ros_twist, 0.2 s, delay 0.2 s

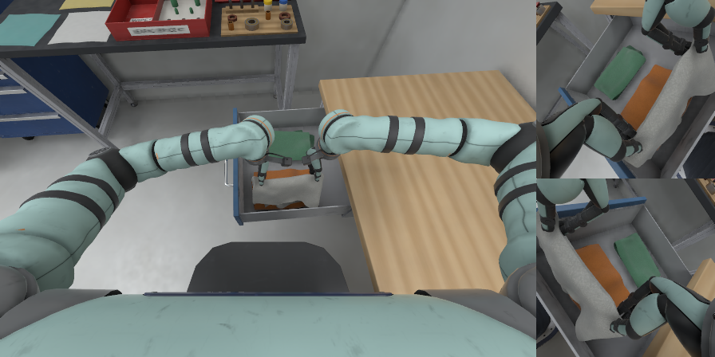R 391 -139 818, -45 -12 -89, 86 22 -46, 5, tips 11 21 105, 18 38 104, 2 39 105. L 378 18 818, -46 4 -89, -88 9 46, 3, tips 13 -21 105, 18 -36 103, 5 -38 105. Base. Head 0 57. Camera 125 -1 1347, 43 0 -90, 0 -100 0

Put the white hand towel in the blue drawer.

right_twist: {linear: {x: 0.049, y: 0.004, z: -0.060}, angular: {x: 0.01, y: 0.10, z: 0.00}}
right_gripper: {position: 0.001}
right_thumb: {thumb_x: 0.000, thumb_y: 0.000, thumb_z: 0.000}
right_index: {index_x: 0.000, index_y: 0.000, index_z: 0.000}
right_middle: {middle_x: 0.000, middle_y: 0.000, middle_z: 0.000}
left_twist: {linear: {x: 0.054, y: 0.002, z: -0.061}, angular: {x: 0.01, y: 0.09, z: 0.00}}
left_gripper: {position: 0.001}
left_thumb: {thumb_x: 0.000, thumb_y: 0.000, thumb_z: 0.000}
left_index: {index_x: 0.000, index_y: 0.000, index_z: 0.000}
left_middle: {middle_x: 0.000, middle_y: 0.000, middle_z: 0.000}
cmd_vel: {linear: {x: 0.000, y: 0.000}, angular: {z: 0.00}}
head: {pan: 0.00, tilt: 0.00}
